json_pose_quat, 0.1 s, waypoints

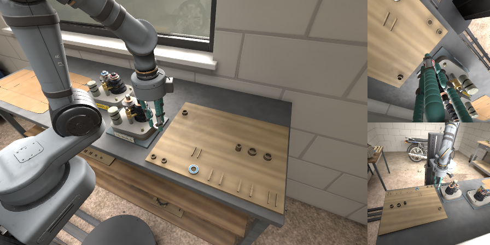R 396 -141 97, 0 0 -100, -99 12 0, 33. Base. Camera 26 -444 557, 63 33 -70, 43 -90 -4
{"arm": {"position": [0.396, -0.141, 0.097], "rotation": [0.001, 0.662, -0.750, -0.001], "gripper": 0.033}, "base": [0.000, 0.000, 0.000]}

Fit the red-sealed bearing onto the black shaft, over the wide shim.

{"arm": {"position": [0.425, -0.080, 0.171], "rotation": [0.003, 0.659, -0.753, -0.002], "gripper": 0.024}}
